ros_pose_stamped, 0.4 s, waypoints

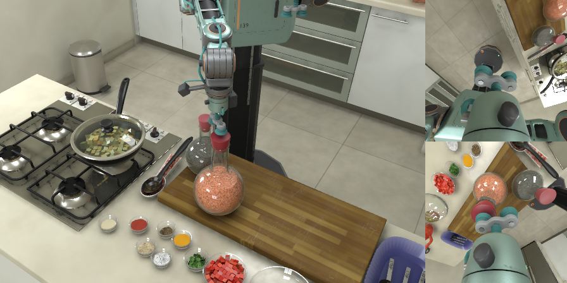R 734 -303 309, 0 0 -100, -99 -17 0, 40. L 489 -20 493, 0 0 -100, 0 -100 0, 40. Camera 1607 -517 999, -75 17 -64, 21 98 1
right_pose: {position: {x: 0.7342, y: -0.3033, z: 0.3089}, orientation: {x: 0.766, y: -0.643, z: 0.000, w: 0.000}}
right_gripper: {position: 0.0400}
left_pose: {position: {x: 0.4889, y: -0.0204, z: 0.4927}, orientation: {x: -1.000, y: 0.000, z: 0.000, w: 0.000}}
left_gripper: {position: 0.0400}

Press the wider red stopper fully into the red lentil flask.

right_pose: {position: {x: 0.6980, y: -0.3003, z: 0.3671}, orientation: {x: 0.765, y: -0.643, z: -0.001, w: 0.001}}
left_pose: {position: {x: 0.4880, y: -0.0199, z: 0.4929}, orientation: {x: -1.000, y: 0.000, z: 0.000, w: 0.000}}
